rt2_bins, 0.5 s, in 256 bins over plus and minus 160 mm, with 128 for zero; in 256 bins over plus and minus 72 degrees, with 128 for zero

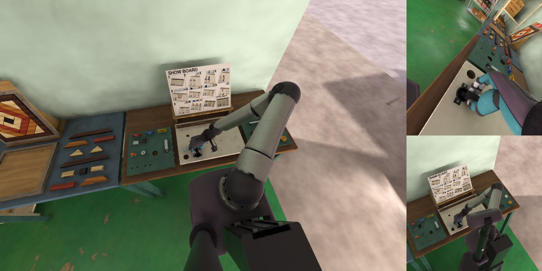R 377 108 912, -2 2 -100, 2 100 1, 14, tips 15 31 124, 24 60 125, 6 61 125, -10 43 56, -22 42 51. Base. Head -12 60. Camera 8 140 1752, 49 -10 -87, -20 -98 0

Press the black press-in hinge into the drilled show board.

0 128 129 134 128 128 128 189 126 109 132 129 142 130 128 139 130 128 127 129 128 128 128 128 128 128 128 128
